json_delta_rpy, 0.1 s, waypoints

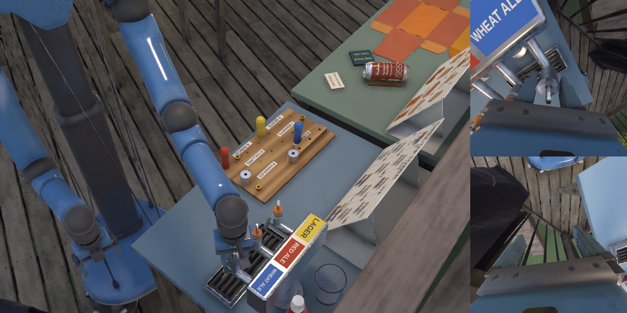R 478 -165 150, 0 0 -100, 0 100 0, 94. L 719 137 229, 0 0 -100, -43 -90 0, 43. Base. Camera 1244 -154 1341, -56 33 -76, 54 84 -4

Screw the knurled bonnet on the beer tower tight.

{"right": {"position": {"x": -0.4, "y": 0.0, "z": -0.5}}, "left": {"position": {"x": 0.2, "y": -0.1, "z": 0.3}, "rotation": {"roll": 0.0, "pitch": -0.1, "yaw": 6.1}, "grip": 0.04}, "base": {"forward": 0.4, "left": 0.6, "turn_left": 0.0}}
